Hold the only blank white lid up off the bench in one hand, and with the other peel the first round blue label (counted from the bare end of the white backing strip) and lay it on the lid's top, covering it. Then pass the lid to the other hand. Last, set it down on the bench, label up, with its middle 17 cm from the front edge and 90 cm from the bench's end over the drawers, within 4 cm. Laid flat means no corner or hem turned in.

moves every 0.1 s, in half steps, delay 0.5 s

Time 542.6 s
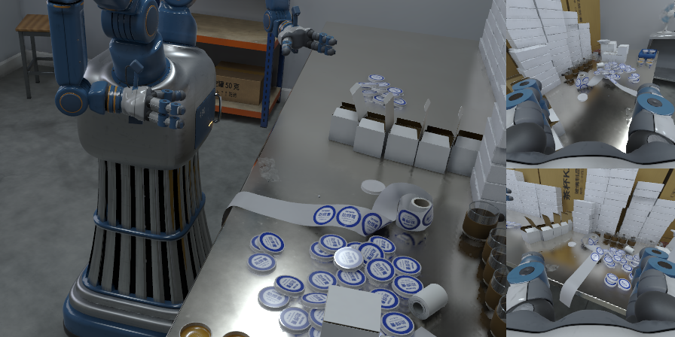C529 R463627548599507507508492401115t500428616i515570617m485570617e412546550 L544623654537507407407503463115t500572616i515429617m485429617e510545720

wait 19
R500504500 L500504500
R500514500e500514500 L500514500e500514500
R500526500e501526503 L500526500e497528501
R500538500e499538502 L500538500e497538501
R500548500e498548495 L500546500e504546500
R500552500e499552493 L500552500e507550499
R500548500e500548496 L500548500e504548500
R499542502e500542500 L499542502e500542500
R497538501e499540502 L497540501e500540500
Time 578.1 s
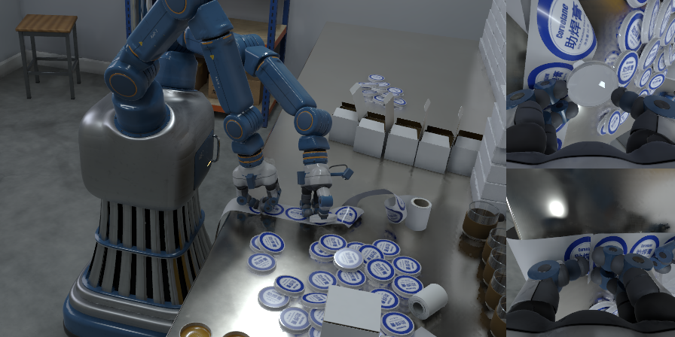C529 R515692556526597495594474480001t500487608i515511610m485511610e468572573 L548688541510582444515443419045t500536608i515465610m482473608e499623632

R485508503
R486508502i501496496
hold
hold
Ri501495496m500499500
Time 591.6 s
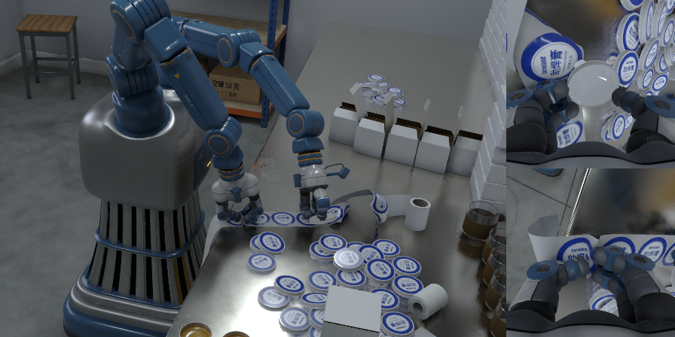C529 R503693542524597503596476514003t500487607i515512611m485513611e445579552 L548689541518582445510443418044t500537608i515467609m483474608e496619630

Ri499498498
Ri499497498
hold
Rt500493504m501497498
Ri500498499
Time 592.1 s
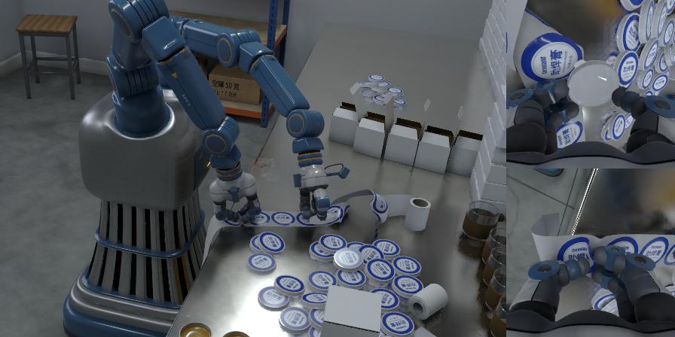C529 R502692542524597503596476514003t500487608i515513611m485513611e444578552 L548689541518582445510443418044t500537608i515467609m483474608e496619630

Ri501500500
hold
hold
hold
Rt500493503
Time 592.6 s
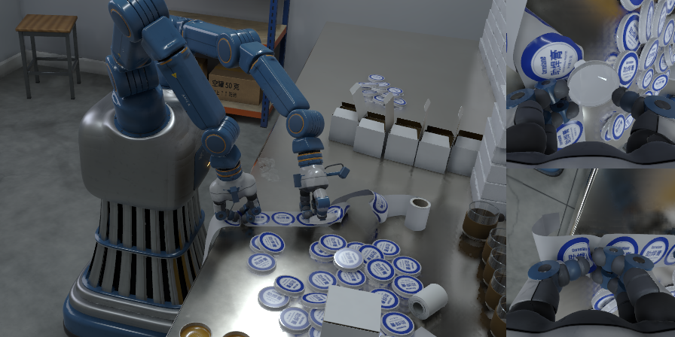C529 R502692542524597503596476514002t500487608i515511610m485512611e444578552 L548689541518582445510443418044t500537608i515467609m483474608e496619630

hold
Rm501497497
hold
hold
Rt500494504
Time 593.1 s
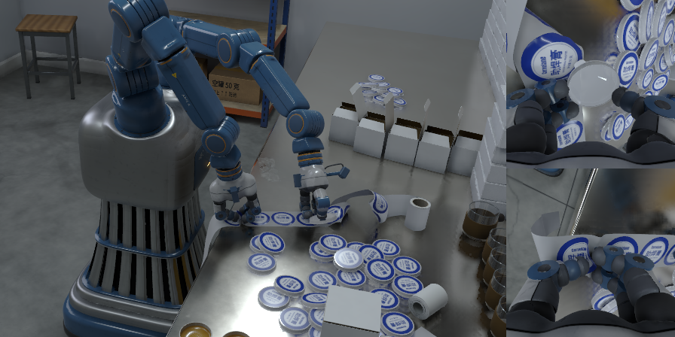C529 R502692542524597503596476514002t500487608i516511610m485512611e444578552 L548689541518582445510443418044t500537608i515467609m483474608e496619630

hold
Rm500500501
Rm499502502
hold
hold
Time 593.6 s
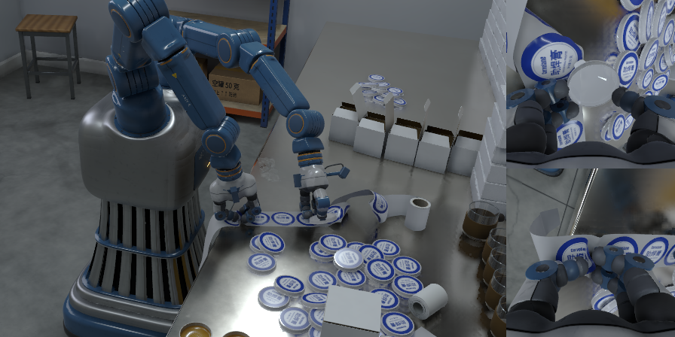C529 R502693542524597503596476514003t500486607i516511610m485511609e444578552 L548689541518582445510443418044t500537608i515467609m483474608e496619630

Rt500495505
Rt500492505i500504500m500504500
R502508501501500503500t500489505i500506500m500506500
R506508501499500506500t500488504
R509510500500500509500t500487504
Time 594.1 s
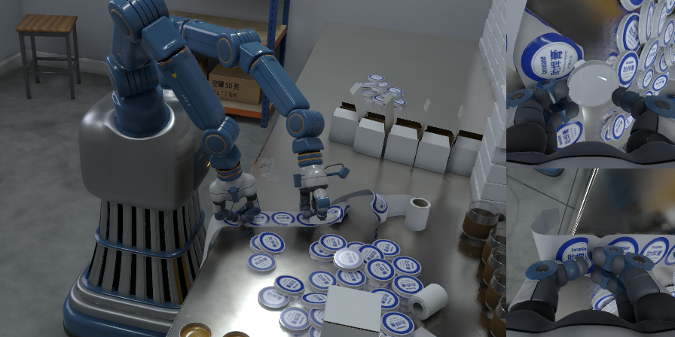C529 R502693542524597503596476514003t500486607i516511610m485511610e444578552 L548689541518582445510443418044t500537608i515467609m483474608e496619630

R506512501499500511500m500502500
R504512500500500513500t500489504
R504512500498502517500
R504512500498500517500
R503512499498500517500
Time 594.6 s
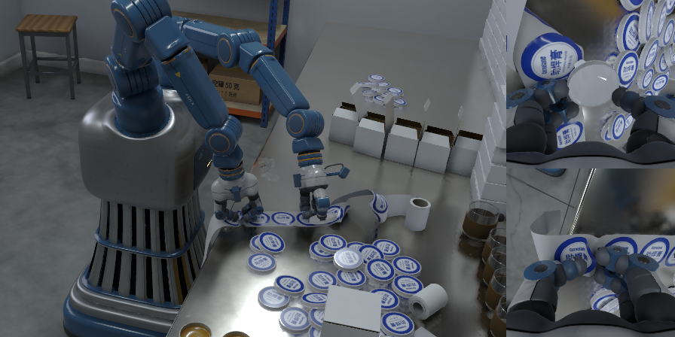C529 R503692542521598503597479514010t500483608i516515609m485516610e445578553 L548689541518582445509443418044t500537608i516467609m483474608e496619630

R500512500499500511500t500493505
R498512499500500504500t500494505
Rt500495505
Rt500495504
Rt500495504
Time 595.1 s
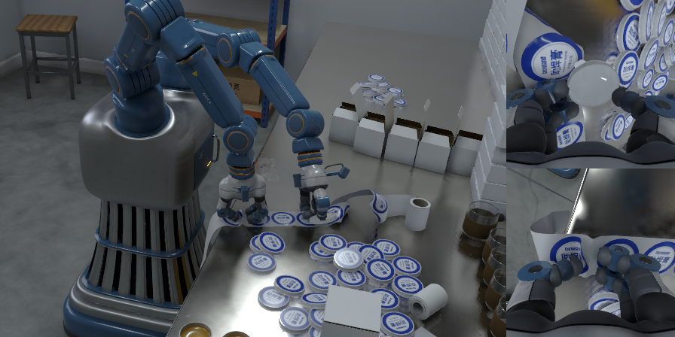C529 R504693542507600501599493514015t500479608i516517610m485517610e452579554 L548689541518582445510443418044t500537608i516467609m483474608e496619630

Rt500499503i500497500m500497500
R498510499501500494500t500504501i500494502m500494501
R496506500501500489500t500505500i500494502
R496506500503500490500t500505500i500493501m500493502
R496506500502500492500t500505500i500492499m500493500
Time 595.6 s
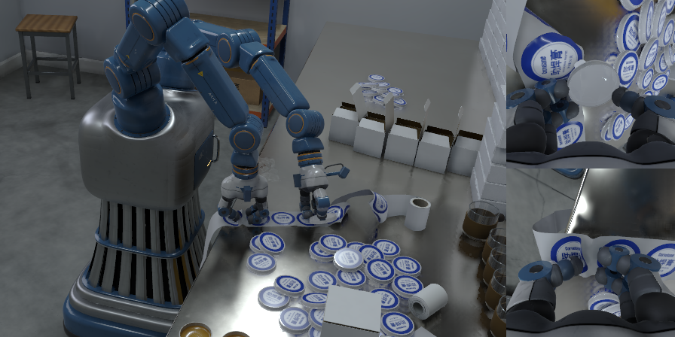C529 R504693542503600500599497514015t500479608i516517610m485517610e454580554 L548689541518582445509443418044t500537608i516467609m483474608e496619630

R492506498t500505500i500498499
R489506499502500496500t500505500m500494498
R489506499502502496500t500505500m500499500
R489506499502502496500t500506499
R489506499t500506499
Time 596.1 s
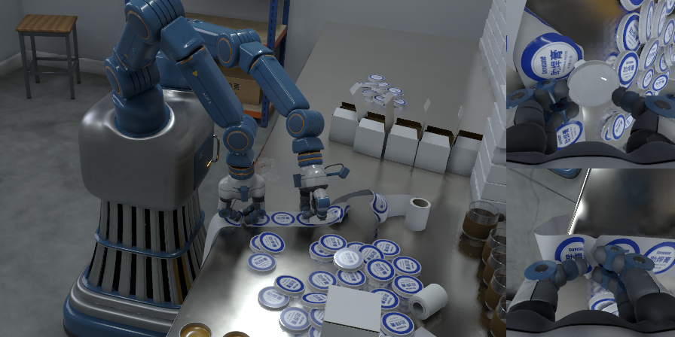C529 R504693542509600501599491514003t500486608i516512612m485511612e451579554 L548689541518582445510443418044t500537608i516467609m483474608e496619630

R489508499501500498500t500503499
Rt500505495i500492497m500491495
R492508498t500510490i500487493m500485490
Rt500513486i500483489m500481486
Rt500511488
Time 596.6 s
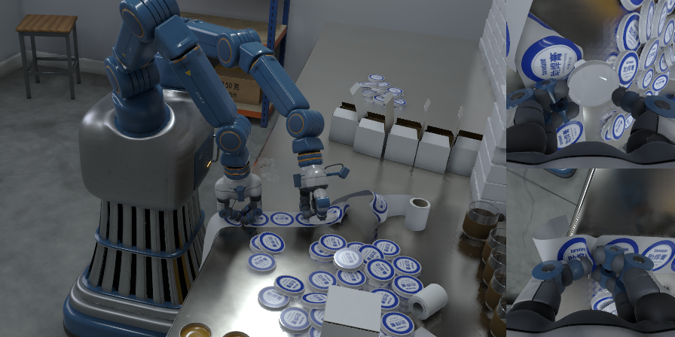C529 R502692542513599502598487514000t500492608i516512612m485512614e449578554 L548689541518582445510443418044t500537608i516467609m482474608e496619630

Rm500485487
Rm500485487
hold
hold
hold
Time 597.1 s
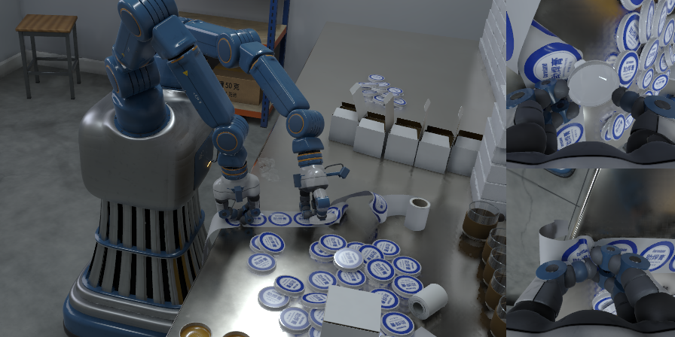C529 R502693542514599502598486515000t500496605i516508611m485509613e448578554 L548689541518582446510443418044t500537608i516467609m482474608e496619630

hold
hold
hold
hold
hold
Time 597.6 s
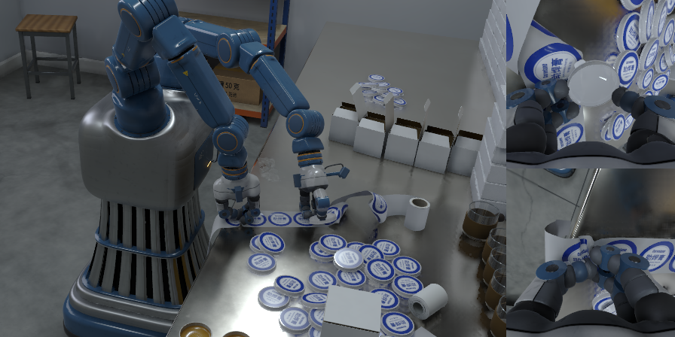C529 R502693542514599502598486515000t500496605i516508611m485509612e448578554 L548689541518582446510443418044t500537608i516467609m482474608e496619630

hold
hold
hold
hold
hold
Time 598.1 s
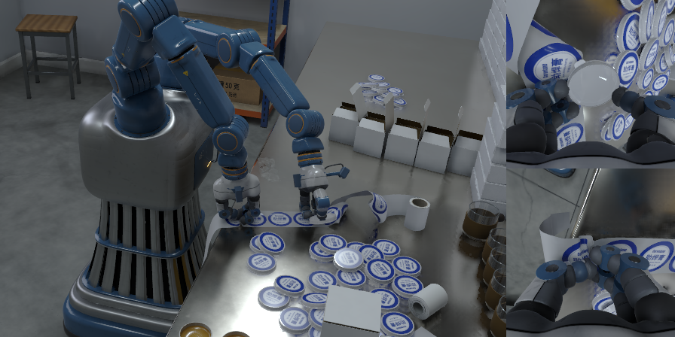C529 R502693542514599502598486515000t500496605i516508611m485509612e448578554 L548689541518582446510443418044t500537608i516467609m482474608e496619630

hold
hold
hold
hold
hold
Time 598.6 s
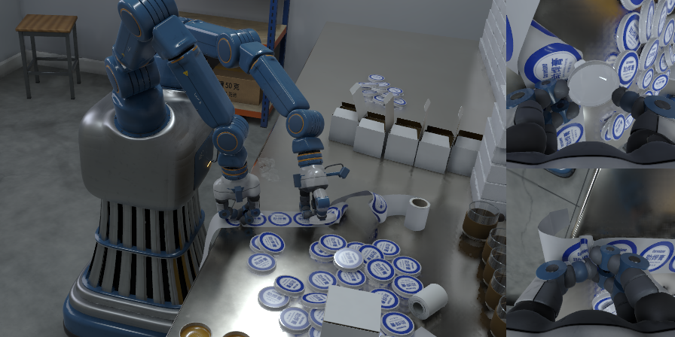C529 R502693542514599502598486515000t500496605i516508611m485509612e448578554 L548689541518582446510443418044t500537608i516467609m482474608e496619630

hold
hold
hold
hold
hold
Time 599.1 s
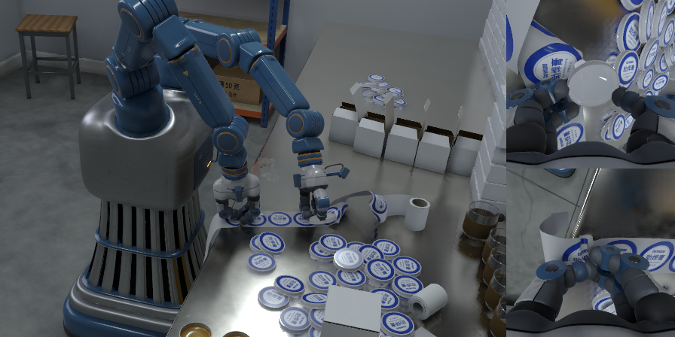C529 R502693542514599502598486515000t500496605i516508611m485509612e448578554 L548689541518582446510443418044t500537608i516467609m482474608e496619630

hold
hold
hold
hold
hold
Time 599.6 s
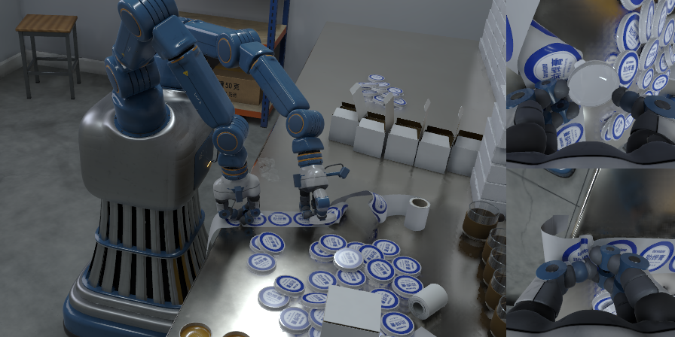C529 R502693542514599502598486515000t500496605i516508611m485509612e448578554 L548689541518582446510443418044t500537608i516467609m482474608e496619630

hold
hold
hold
hold
hold
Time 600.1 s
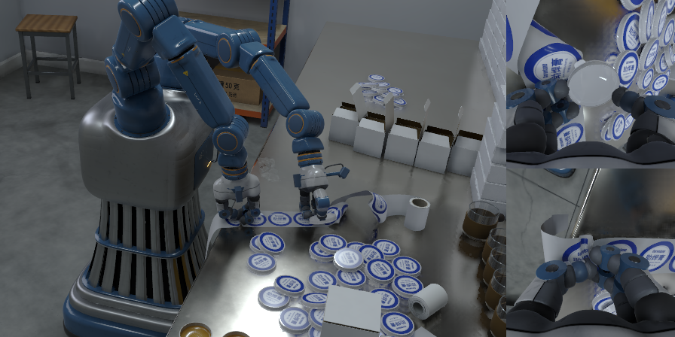C529 R502693542514599502598486515000t500496605i516508611m485509612e448578554 L548689541518582446510443418044t500537608i516467609m482474608e496619630

hold
hold
hold
hold
hold
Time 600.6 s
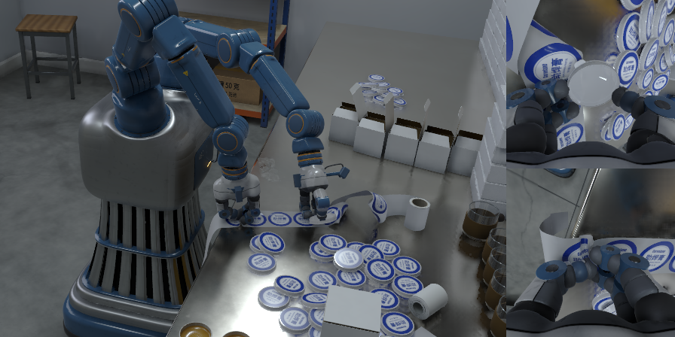C529 R502693542514599502598486515000t500496605i516508611m485509612e448578554 L548689541518582446510443418044t500537608i516467609m482474608e496619630

hold
hold
hold
hold
R494498499503502495500
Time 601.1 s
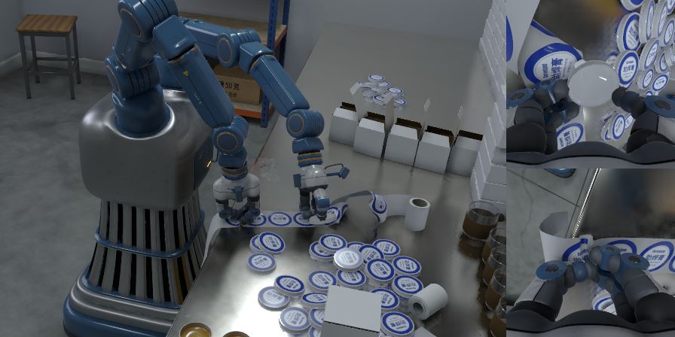C529 R502693542514599502598486515000t500496605i516508611m485509612e448578554 L548689541518582446510443418044t500537608i516467609m482474608e496619630

R494492499502502488500 L502516501
R494486499503502481500
R491484500505500478500t500510490
R488484496505500473500
R484484496505500469500
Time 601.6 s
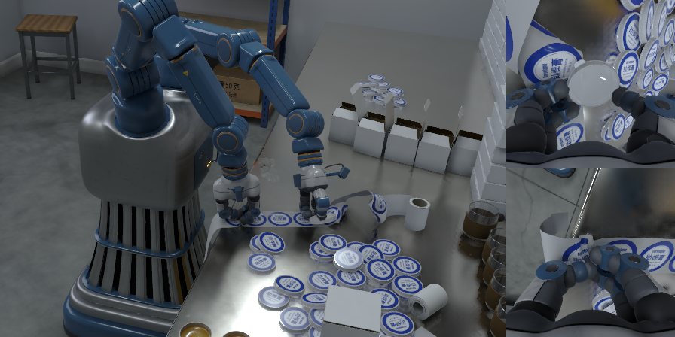C529 R502692542516599502598484514000t500496605i516508611m485509612e447578554 L548689541518582446510443418044t500537608i515467609m482474607e496619630

R479482498504502466500
R473482495504502466500t500510490
R471482494504502466500
R472480492504502471500
R480484494501502480500i498488490m500484487
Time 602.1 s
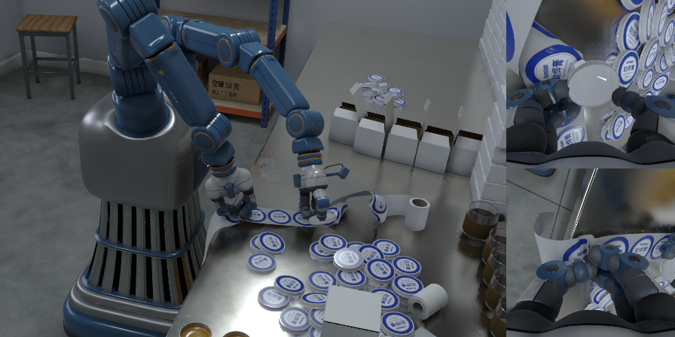C529 R500688542537593506592462514000t500496605i517507611m485509612e434577551 L548689541518582446510444418044t500537608i515467609m482474607e496619630

hold
Rt500510490m501484486
hold
Ri498488489
hold
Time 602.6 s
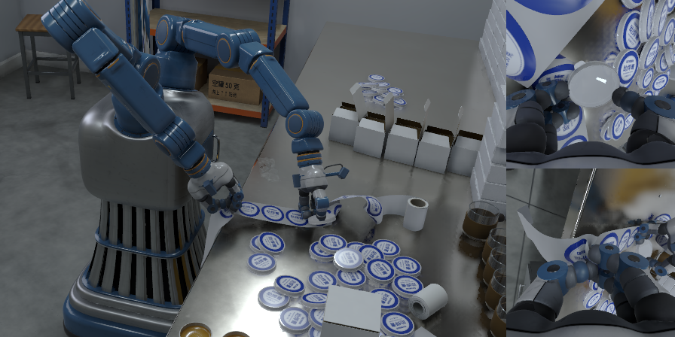C529 R495684541559580509579440511000t500497604i517506611m484509613e411584547 L547689540518582446510444418044t500537608i514467609m482474607e496619630

hold
hold
hold
hold
hold
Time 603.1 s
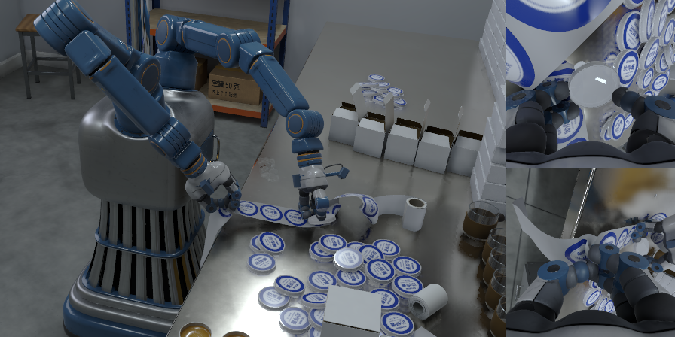C529 R494684541561579509578439511000t500497605i517506611m484509613e408586547 L547689540518582446510443418044t500538608i514467608m482474607e496619630

hold
hold
hold
hold
hold
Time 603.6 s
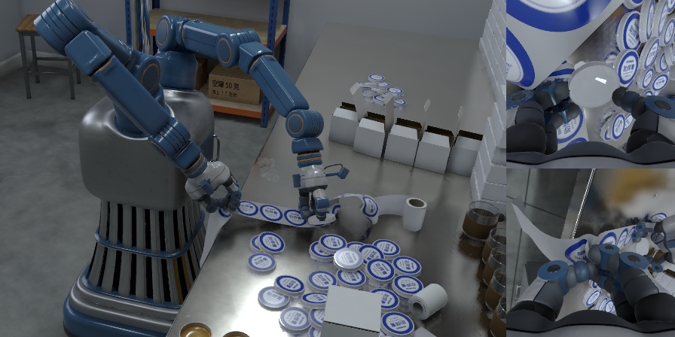C529 R494684541561579509578439511000t500497605i517506611m484509613e408586547 L547689540518582446510443418044t500538608i514467608m482474607e496619630

hold
hold
hold
hold
hold
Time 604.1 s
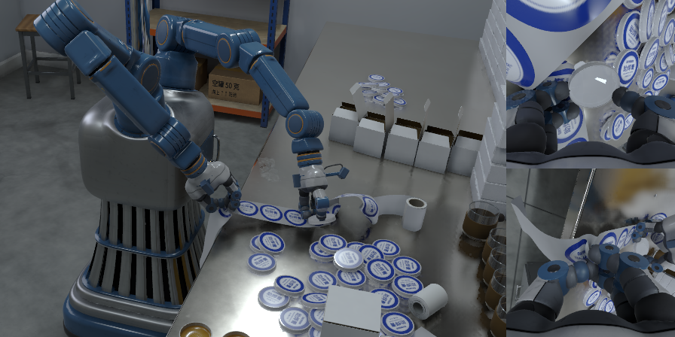C529 R494684541561579509578439511000t500497605i517506611m484509613e408586547 L547689540518582446510443418044t500538608i514467608m482474607e496619630

hold
L505518503
L505520503
L505522503
L505524503
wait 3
R495498497 L505526503
R493496496501500498500 L505528503
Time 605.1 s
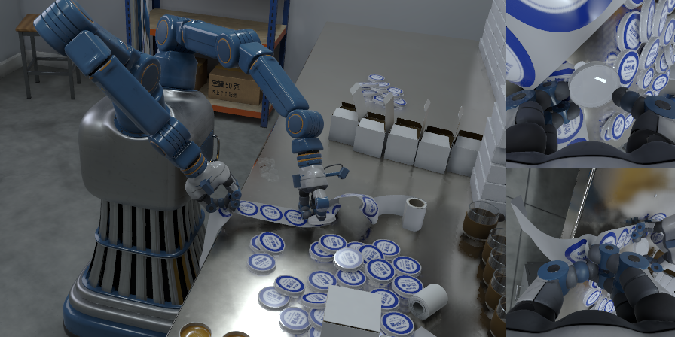C529 R494684541561579509578438511000t500497605i517506611m484509613e408586547 L547689540518582446510444418044t500538609i513468608m482475607e496619630

R490494497500500496500
R490492497501502494500 L504528500
R488490498502502492500
R484488496503500490500
R480488494501500489500
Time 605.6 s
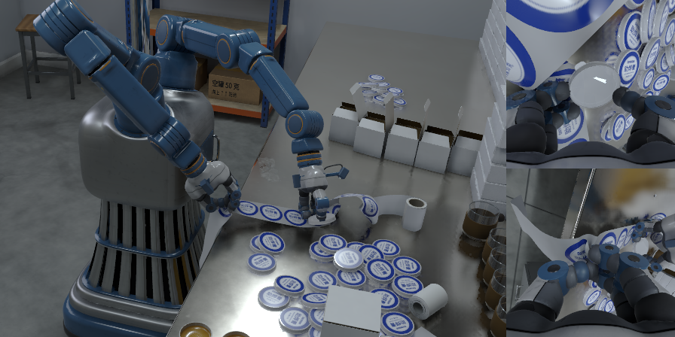C529 R494683541561579509578438511000t500498604i518507611m484509613e407586547 L547689541518582446510444418044t500538609i513468608m481475607e496620630

R480486494501500489500
R480486494503500490500
R482488495502500492500
R485492494501502494500
hold
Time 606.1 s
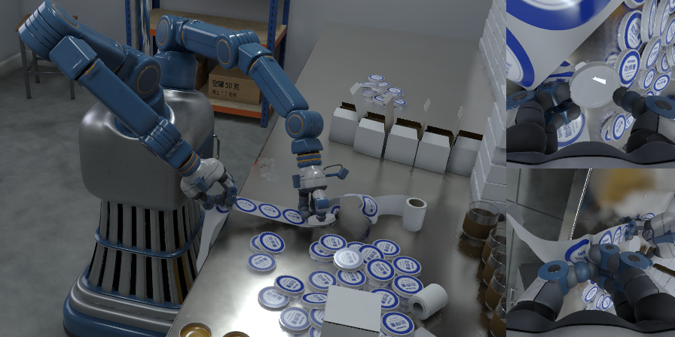C529 R491681541568573510572432511000t500498604i518507611m484509613e397591548 L547689540518582446510444418044t500539609i513469607m481476607e496620630

R495498497500500500500
hold
hold
hold
hold
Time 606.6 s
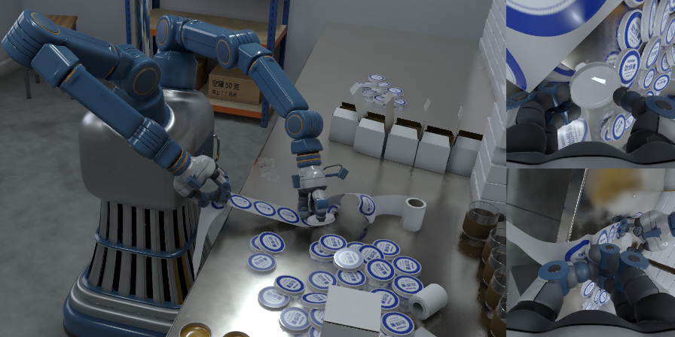C529 R489678540573568510567427509000t500498604i518507611m484509613e389595549 L547689540518582446511444418043t500539609i512469607m481476606e496620630

hold
hold
hold
hold
hold
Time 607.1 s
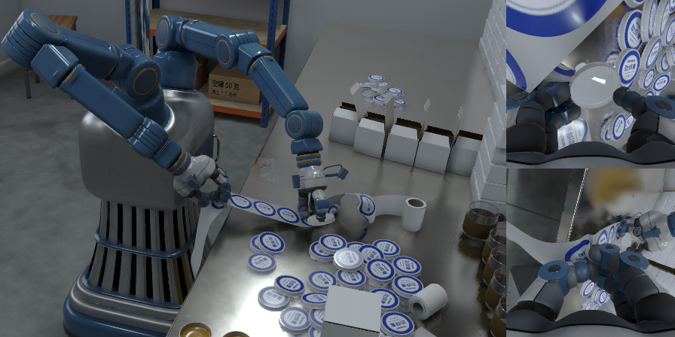C529 R489678540572568511567427510000t500498604i518507611m484509613e389596549 L547689540518582446511444418043t500539609i512469607m481476606e496620630

R492498498503500486500
R492496498504500471500
R491496495504502466500 L507528504
R493494496504502466500i498486488
R496496498503500468500e449590521
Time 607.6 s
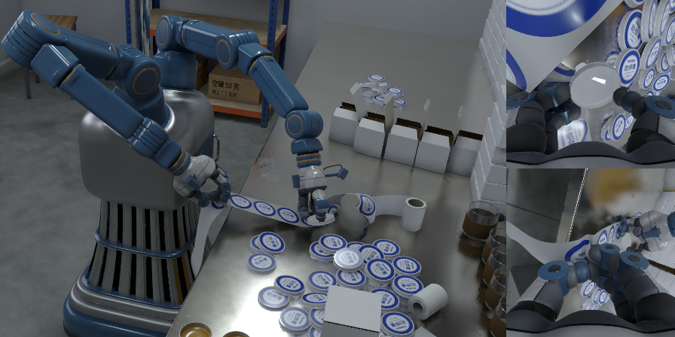C529 R489678540572568511567427510000t500498604i518507611m484509613e389596549 L547689540518582446511444418043t500539609i512469607m481476606e496620630

R498498499504500475500t500508492e478544511
R498498499505500478500t500508494m504490491e496508503
R496496498502500479500e503494499
R493496496501500480500m504492493e503488499
R491496495502500483500i495491491m504491493e503486499
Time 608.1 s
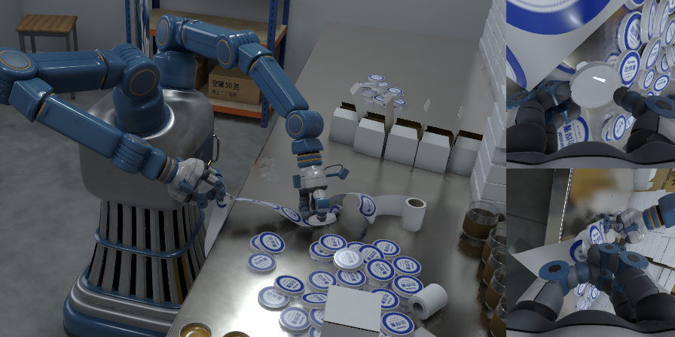C529 R487677540589544513544410506000t500501602i519504609m481503608e372621553 L547689541518582446510444418043t500539609i514470607m482476607e496620630

R491494495502500483500e503488499
R491492495501500485500e499498502
R493494496502500488500e500500500
R497498496501500494500
hold
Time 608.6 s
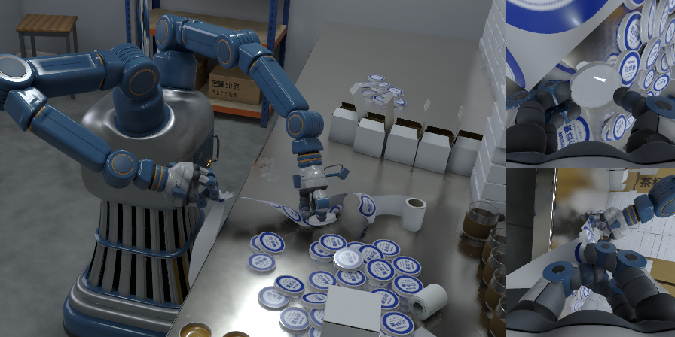C529 R485676540595528514527404504000t500504600i520502607m480500606e371621553 L548689541518582446510444418043t500539609i514470607m482476607e496620630

R503502499
hold
Rm505495495
hold
R504502497i495491492
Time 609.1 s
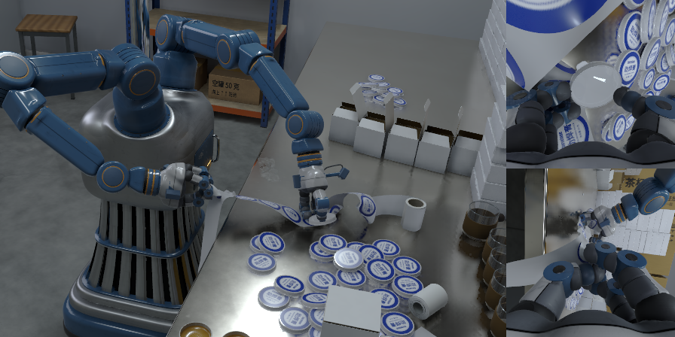C529 R483674539597517514517402503000t500504600i520502607m480498605e372620553 L548689541518582446510444418043t500539609i514470607m482476607e496620630

hold
R504502497
hold
hold
hold
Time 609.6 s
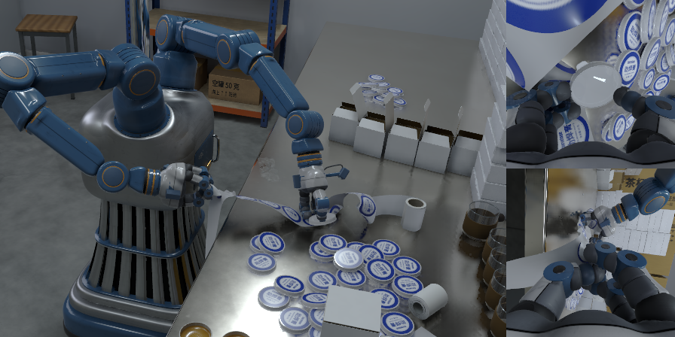C529 R483675539597518514517402503000t500504600i520501607m480497604e371620553 L548689541518582446510444418044t500539609i514470607m482476607e496620630

hold
hold
hold
hold
hold
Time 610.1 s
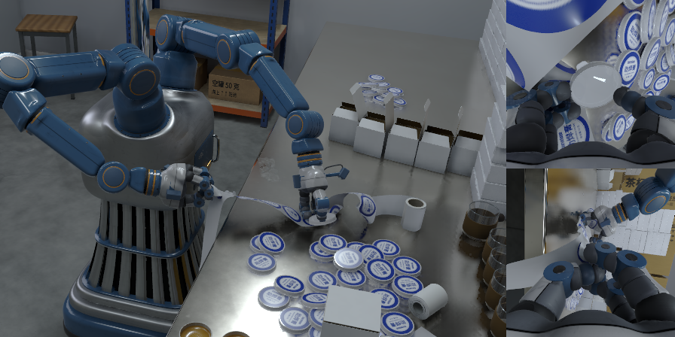C529 R483675539597518514517402503000t500504600i520501607m480497604e372620553 L548689541518582446510444418044t500539609i514470607m482476607e496620630

hold
hold
hold
hold
hold
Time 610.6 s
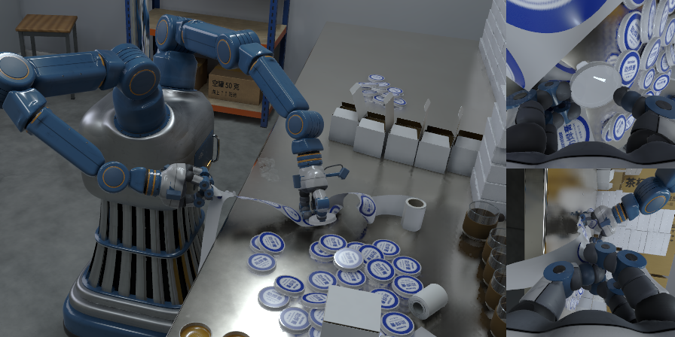C529 R483675539597518514517402503000t500504600i520501607m480497604e372620553 L548689541518582446510444418044t500539609i514470607m482476607e496620630

hold
hold
hold
hold
hold
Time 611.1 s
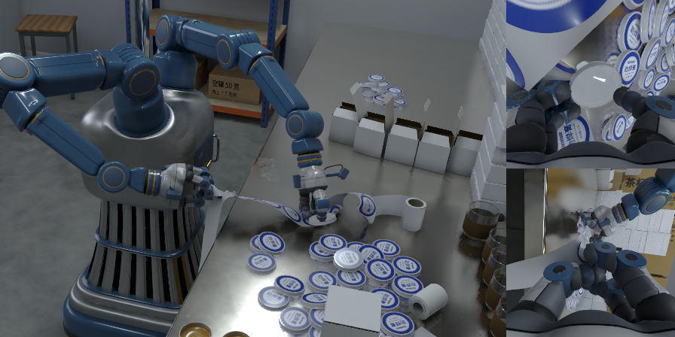C529 R483675539597518514517402503000t500504600i520501607m480497604e372620553 L548689541518582446510444418044t500539609i514470607m482476607e496620630

hold
hold
hold
hold
hold
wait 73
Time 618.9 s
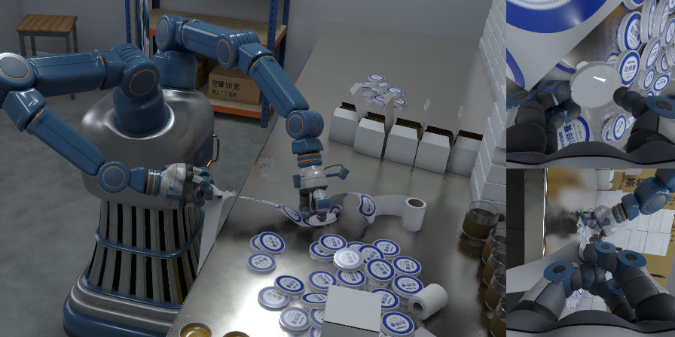C529 R483675539597518514517402503000t500504600i520501607m480496604e372620553 L548689541518582446510444418044t500539609i514470607m482476607e496620630

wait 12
R498486499516502504500
R495470502533502510500
R498462508550502517500e536406501
R506460514564504520500t500504496e553398498
R514466521569504523500e567402497
R517474523571504524500e590400495
R519476524571504524500e609402498
R522476523570506525500e606420504
R522476523570506525500e578448507
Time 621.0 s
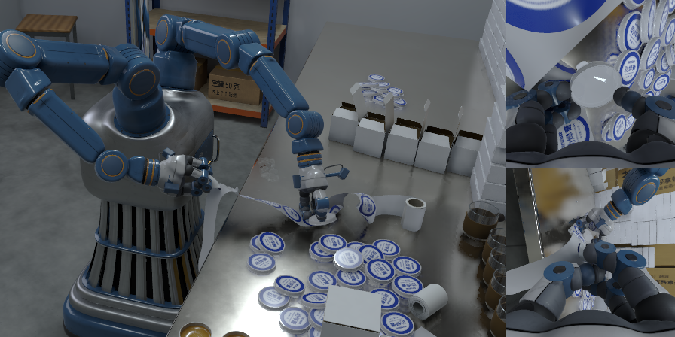C529 R483668540596522518526407474000t500504600i520501607m480496604e376608553 L548689541518582446510444418044t500539609i514470607m482476607e496620630

R518480521565504523500 Lt500487495
R512488511542502515500
hold
R503502499503500499500
hold
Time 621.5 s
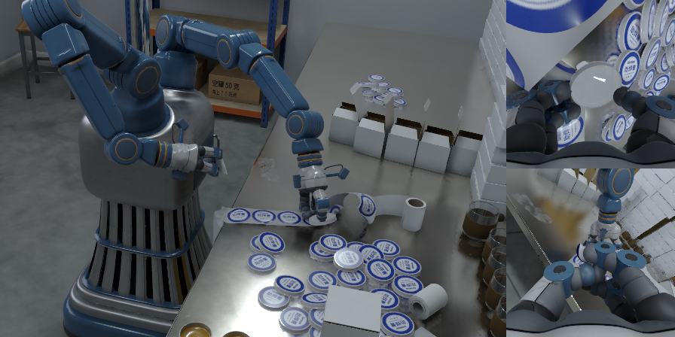C529 R487660548590528532542457420000t500505600i520501607m480496604e404580554 L548689541518582446510444418043t500539609i514470607m482476607e496620630

hold
hold
hold
hold
hold
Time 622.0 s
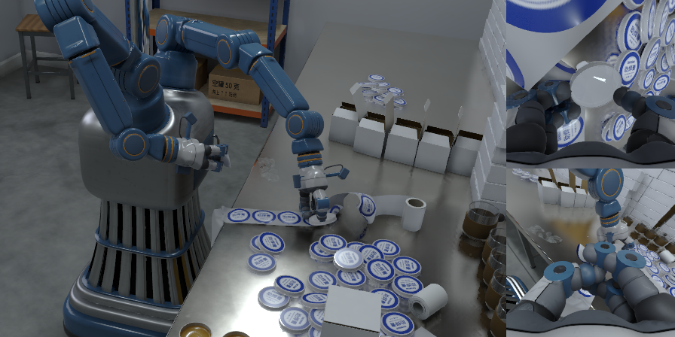C529 R489658549589527536543475413000t500505600i520501607m480496603e406579554 L548689541518582446510444418043t500539609i514470607m482476607e496620630

hold
hold
hold
hold
hold
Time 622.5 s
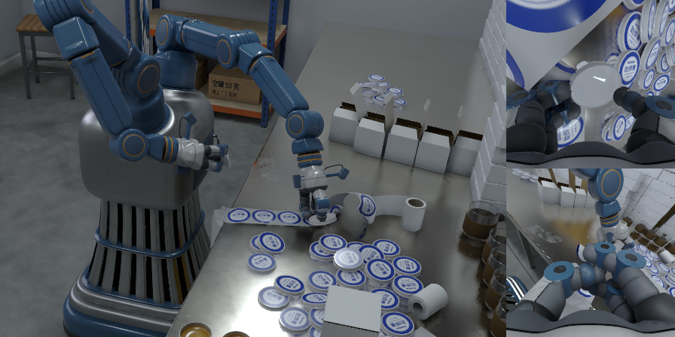C529 R489658549589527536543475413000t500505600i520501607m480496603e406579554 L548689541518582446510444418043t500539609i514470607m482476607e496620630

hold
hold
hold
hold
hold
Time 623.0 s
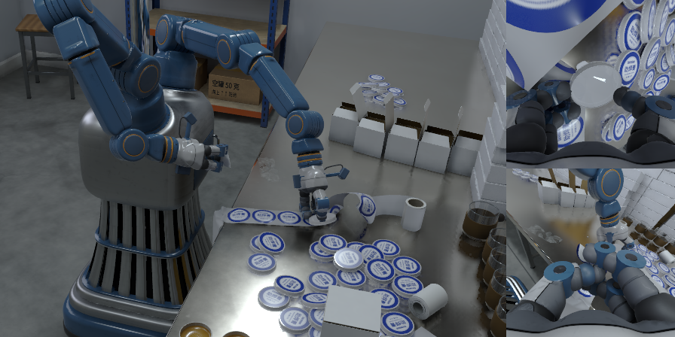C529 R489658549589527536543475413000t500505600i520501607m480496603e406579554 L548689541518582446510444418043t500539609i514470607m482476607e496620630

hold
hold
hold
hold
hold
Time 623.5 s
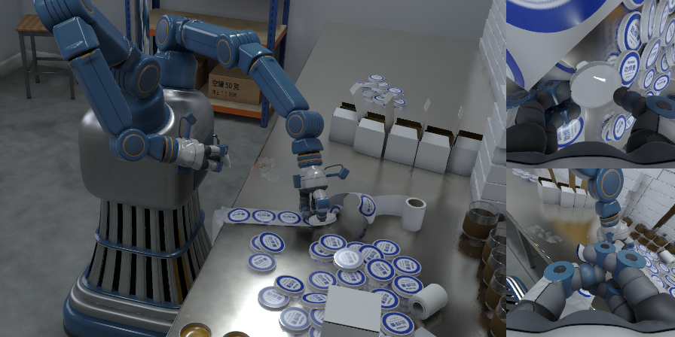C529 R489658549589527536543475413000t500505600i520501607m480496603e406579554 L548689541518582446510444418043t500539609i514470607m482476607e496620630

hold
hold
hold
hold
hold
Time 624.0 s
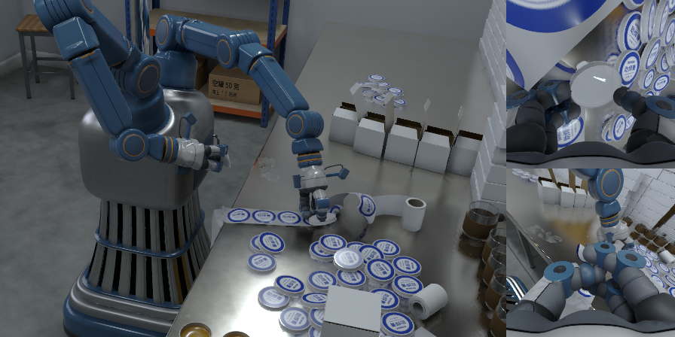C529 R489658549589527536543475413000t500505600i520501607m480496603e406579554 L548689541518582446510444418043t500539609i514470607m482476607e496620630

hold
hold
hold
hold
hold
